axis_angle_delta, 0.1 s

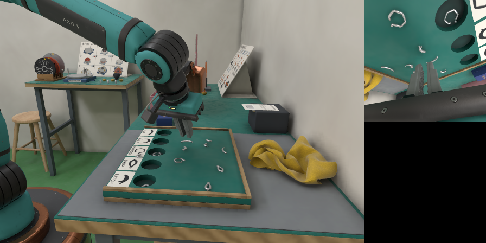R 641 173 70, 4 48 -87, -100 8 0, 9. Camera 870 -389 303, -37 87 -32, 92 40 1

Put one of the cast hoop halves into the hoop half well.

position: 2.7 2.4 -0.3; rotation: 0.10 0.00 1.00 10.2; gripper: 0.9
